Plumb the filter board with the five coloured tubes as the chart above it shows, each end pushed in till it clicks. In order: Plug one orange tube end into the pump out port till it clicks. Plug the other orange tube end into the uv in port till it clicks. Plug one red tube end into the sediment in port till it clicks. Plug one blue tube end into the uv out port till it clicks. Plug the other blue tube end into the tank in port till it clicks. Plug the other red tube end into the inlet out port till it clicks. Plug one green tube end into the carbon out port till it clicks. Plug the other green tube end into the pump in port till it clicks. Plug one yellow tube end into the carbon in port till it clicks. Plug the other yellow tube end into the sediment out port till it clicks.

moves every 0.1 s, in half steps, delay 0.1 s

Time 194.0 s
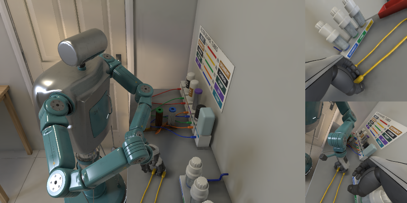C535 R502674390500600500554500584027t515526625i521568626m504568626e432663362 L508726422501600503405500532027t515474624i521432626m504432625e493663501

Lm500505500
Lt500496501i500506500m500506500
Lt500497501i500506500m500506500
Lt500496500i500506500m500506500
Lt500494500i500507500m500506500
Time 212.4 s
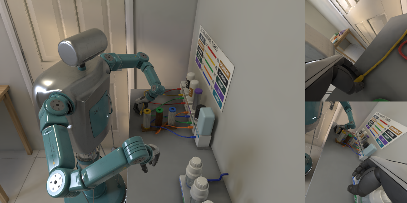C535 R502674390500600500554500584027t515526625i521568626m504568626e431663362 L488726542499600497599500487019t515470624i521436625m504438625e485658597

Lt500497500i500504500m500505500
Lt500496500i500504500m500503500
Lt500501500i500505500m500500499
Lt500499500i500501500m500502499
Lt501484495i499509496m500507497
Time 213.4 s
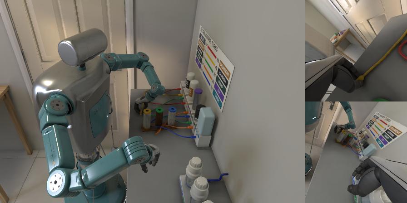C535 R502674390500600500554500584027t515526625i521568626m504568626e431663362 L488726542499600497599500487008t516465624i520443625m504443625e485658597

hold
hold
L500482500
L503460500
L508436501500494500500
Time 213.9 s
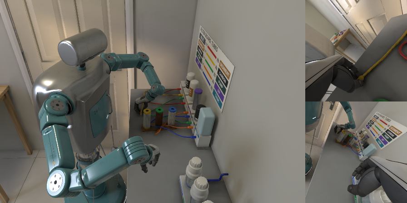C535 R502674390500600500554500584027t515526625i521568626m504568626e431663362 L488723542499600497599500487007t516466624i522443625m502444625e485657598

L516422501498486501500
L534418503497470500500
L551426506497454500500
L563452507497444500500t503463480
L568480506497442500500
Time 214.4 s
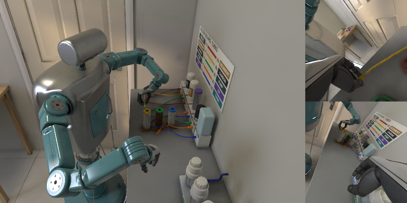C535 R502674390500600500554500584027t515526625i521568626m504568626e431663362 L494706543501600496600500507007t516466624i522443625m502444625e482650601

L571494507497440500500
L571498507497438500500
L569500508496438498500
L568504506498440497500e493490507
L566510507498440497500
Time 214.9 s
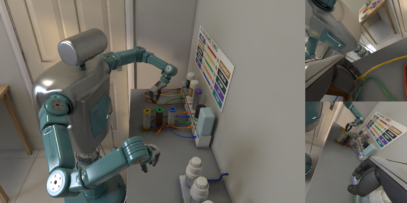C535 R502674390500600500554500584027t515526625i521568626m504568626e432663362 L514703545504600494578501563007t516466624i522443625m501444625e480648604

L566516507498440497500
L563522510498440497500
L563524510499438496500
L563526510499438496500t502463481i497525487m503515492
L565526509499440496500
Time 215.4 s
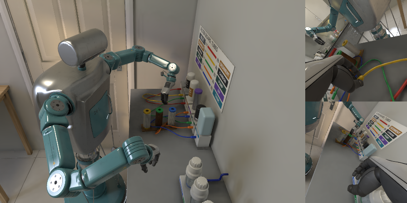C535 R502674390500600500554500584027t515526625i521568626m504568626e432663362 L530707547509600496539500592007t516466624i522443625m501444625e479649605

L567532509499444496500
L569536508499452496500
L565538506500470497500
L558532503500486497500
L547520501t502463481m505516492
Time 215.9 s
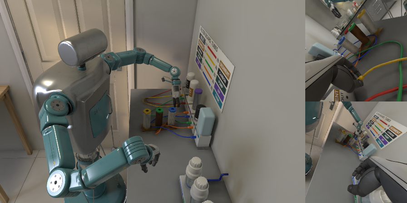C535 R502674390500600500554500584027t515526625i521568626m504568626e432663362 L547716549512599500495501600007t516466624i521443625m500444625e481652602

L533510501
L518502502
L508500501
L503500500
hold
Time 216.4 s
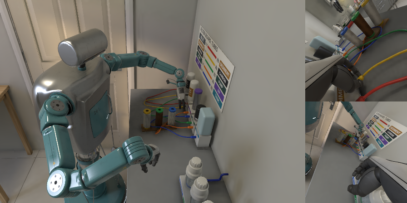C535 R502674390500600500554500584027t515526625i521568626m504568626e432663362 L555719549513599500493500600007t516466624i521443625m500445625e486655597

Lt501463481m505516491
hold
hold
L502500499502508496500e503494498
L502500499501514492500
L506500498500512493500
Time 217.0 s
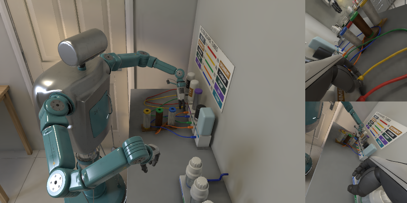C535 R502674390500600500554500584027t515526625i521568626m504568626e432663362 L556719549516599501499500600007t516466624i521443625m500445625e487654597

L507502500
L510500500t500463481
L511498502
L511496502
L512494504500500497500
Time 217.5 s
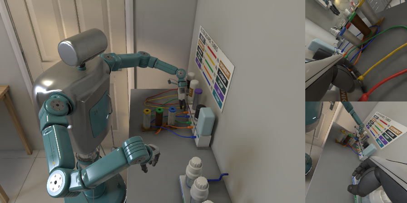C535 R501674390500600500554500584027t515526625i521568626m504568626e432663362 L558718549517599500501500600007t515466624i521443625m500445625e488655595

L511494502
hold
Lt499463480m505517490
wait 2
Li498526486m504516491
L510498500
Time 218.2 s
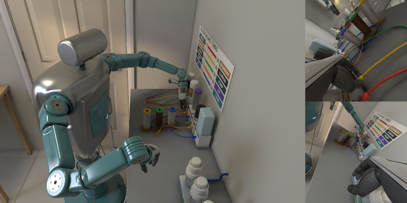C535 R501674390500600500554500584027t515526625i521568626m504568626e432663362 L558718550517598500501500600007t516466624i521443625m501445625e488655595

L510498500499498496500
hold
L507498500499500498500
hold
hold
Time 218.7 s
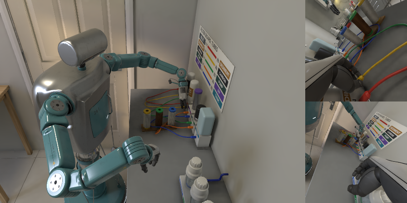C535 R501674390500600500554500584027t515526625i521568626m504568626e432663362 L559718550518598500501500600007t515466624i521443625m502445625e488655595

L506496501500500497500
L508494501
L511494502499500496500
L514494500
L508508501502500499500t507474487i499515492m502506497
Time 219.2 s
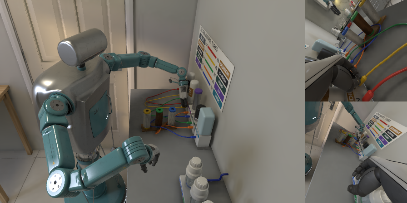C535 R501674390500600500554500584027t515526625i521568626m504568626e432663362 L560716550521598499501501600000t511454619i520452621m503450622e488655595

Lt508477488i499514493m502508496
Lt508476487m502509496
Lt508475486i498515492m501511495
Lt503510505i500491504m500497502
L501502502500500500500t503505505i500495504m499501502
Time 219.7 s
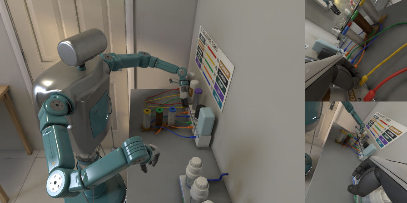C535 R501674390500600500554500584027t515526625i521568626m504568626e432663362 L561716549521598499501500600000t512452620i521452622m504448624e489655594

Li500493503m500502501
Lt503501501i500502499m500502499
L502506503t505485493i499514494m500508496
Lt507473484i498523489m501513493
Lt507471482i497523488m501514493
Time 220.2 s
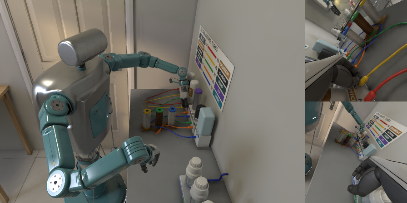C535 R501674390500600500554500584027t515526625i521568626m504568626e432663362 L561716549521598499501501600000t513451621i522450624m503448625e489655594

Lt505479487i498516492m501510495
Lt505483490i499511494m501508496
L503500505500498500500t504494495i501503498m502502498
L499500506501496502500t502511501i501490502m501493500
L486500505501494504500t500524503i500482503m500486501
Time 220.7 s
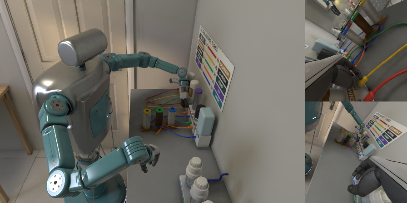C535 R501674390500600500554500584027t515526625i521568626m504568626e432663362 L561716549520598499501501600000t513450619i523451623m503448625e489655594

L474502501501492509500t500523504i501483503m499486502
L470510502501492512500t501518503i500490501m501492501
L474514501500492510500t501506501i499497500
L484518501t501501501
L494520502t500499501
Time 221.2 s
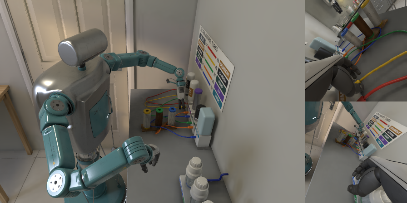C535 R502674390500600500554500584027t515526625i521568626m504568626e432663362 L555718550513599501494500600025t514474623i523434626m503434626e486654597

L500514500i499501500
L502508499t500499501
L500504500m500501500
Lt501498500
hold
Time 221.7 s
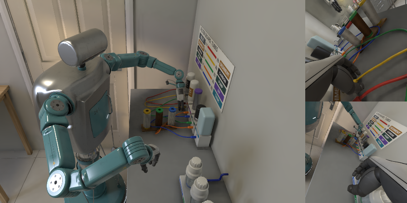C535 R502674390500600500554500584027t515526625i521568626m504568626e432663362 L554721550513599501494500600023t514472624i522435626m504435626e486655597

Lt501497500i499505499m500505499
Lt500496500i499507499m500506499
Lt500496500i500506500m500506500
Lt500496500i500504500m500505500
Lt500496500i500505500m500505500
Lt500496500i500505500m500506500
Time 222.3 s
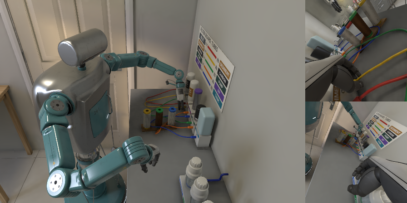C535 R502674390500600500554500584027t515526625i521568626m504568626e432663362 L554721550513599501494500600010t515467624i521442625m504442626e486655597

Lt500496500i500505500m501500500
Lt500496500i500505500
Lt500495500i500505500
L503500500t500495500i500506499
L506498501t500493499
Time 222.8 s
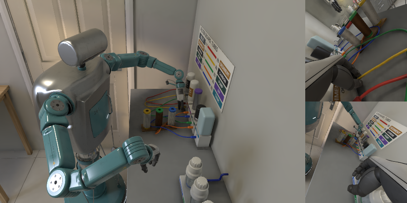C535 R502674390500600500554500584027t515526625i521568626m504568626e432663362 L554721550513599501494500600003t515463625i521448626m504442626e486655597

L508496501t501490497i499508497m500505498
L510492500t502480492i498515494m500509496
L517490500t503471486i497521490m500512494
L523490501t503467484i496523489m500513494
L528490502
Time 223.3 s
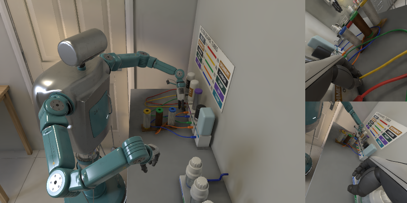C535 R501674390500600500554500584027t515526625i521568626m504568626e432663362 L555720550512599501495500600001t516462625i523450626m504444626e487655596

L532488504
L532488504i497523489
L532490504
hold
L528490505
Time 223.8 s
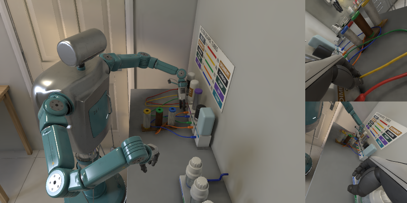C535 R501674390501600500554500584027t515526625i521568626m504568626e432663362 L557719550510599501496499600000t518461625i521450626m503443626e489656594

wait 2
L526488506
L525486507
L525488507
L525490507
L525492507
L525494504
hold
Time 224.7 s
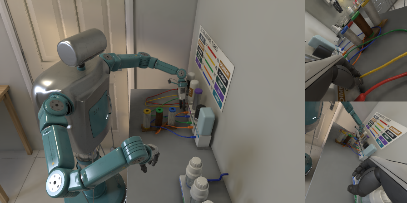C535 R501674390501600500554500584027t515526625i521568626m504568626e432663362 L556719550511599501496500600000t518461625i521450626m503443627e489656594

L526494502
hold
L524492500
L519488499
L519486499
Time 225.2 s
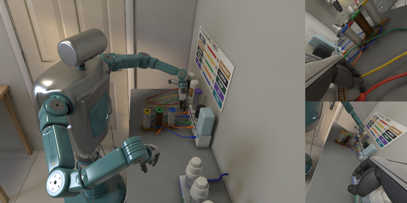C535 R501674390500600500554500584027t515526625i521568626m504568626e432663362 L557720550511599501495499600000t518461625i521450626m503443626e489656594

L520486501
L518484502
L518482502
L519482503
L519484503
L519488503
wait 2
L503494500499496496500t501472487i497519491m502511494
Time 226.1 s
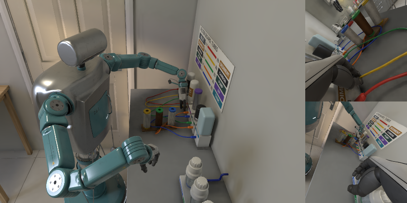C535 R501674390500600500554500584027t515526625i521568626m504568626e432663362 L557720550511599501495499600000t518461625i521450626m503443627e489656594

L488498501t499488494i499505497m501502497
L487498499t498506499i499488500m501492498
L493494500t497514500i500479501m500489499
L499468498t498517501i500482500m500490500
L496442501t499511501i500491500m500495501
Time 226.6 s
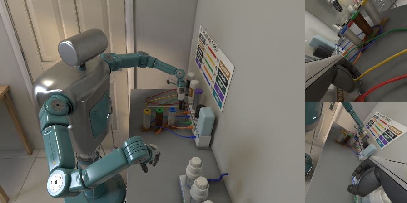C535 R502674390500600500554500584027t515526625i521568626m504568626e432663362 L556719550513599501494500600019t515469624i521435626m504434625e487655597

L464428498t500503500i500499499m500499500e471460535
L427424497i500501500
L409424495i500501500
L411432494
L429448496
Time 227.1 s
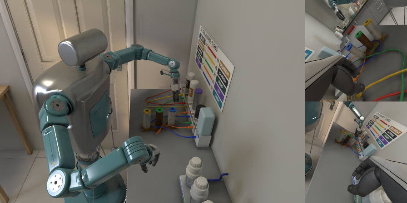C535 R501674390500600500554500584027t515526625i521568626m504568626e432663362 L541700549514599501493500600028t515475624i521432625m504432625e477646606

L449462497
L473478497
L489490498
hold
hold
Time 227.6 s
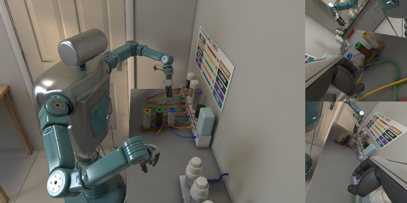C535 R502674390500600500554500584027t515526625i521568626m504568626e432663362 L532693549513599501494500600028t515475624i521432625m504432625e468642611

hold
hold
hold
hold
hold
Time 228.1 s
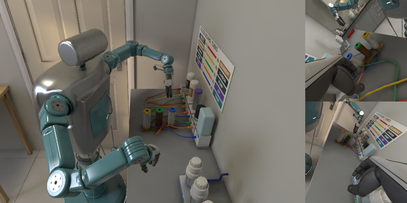C535 R502674390500600500554500584027t515526625i521568626m504568626e432663362 L532693549513599501494500600028t515475624i521432625m504432625e469642611

hold
hold
hold
hold
hold
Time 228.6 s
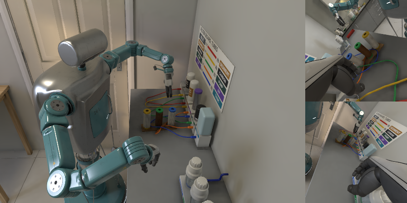C535 R502674390500600500554500584027t515526625i521568626m504568626e432663362 L532693549513599501494500600028t515475624i521432625m504432625e469642611

done
